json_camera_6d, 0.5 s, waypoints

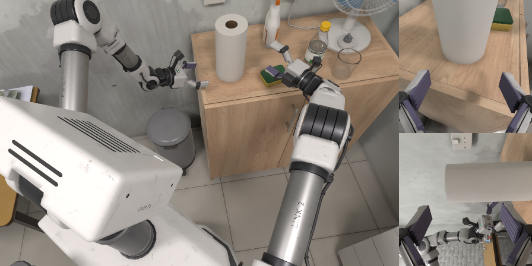R 231 -253 926, -65 -63 42, 7 51 86, 96. L 9 -225 1071, 86 -18 49, 43 76 -49, 96. Camera 1664, -7 -51 -86
{"right": {"position": [0.231, -0.253, 0.926], "rotation": [0.753, -0.592, 0.288, 0.069, 0.507, 0.859], "gripper": 0.096}, "left": {"position": [0.009, -0.225, 1.071], "rotation": [0.284, -0.628, -0.725, 0.433, 0.758, -0.487], "gripper": 0.096}}

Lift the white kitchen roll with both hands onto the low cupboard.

{"right": {"position": [0.235, -0.252, 0.925], "rotation": [0.750, -0.595, 0.289, 0.071, 0.506, 0.860], "gripper": 0.096}, "left": {"position": [0.003, -0.223, 1.068], "rotation": [0.286, -0.628, -0.723, 0.430, 0.759, -0.489], "gripper": 0.096}}
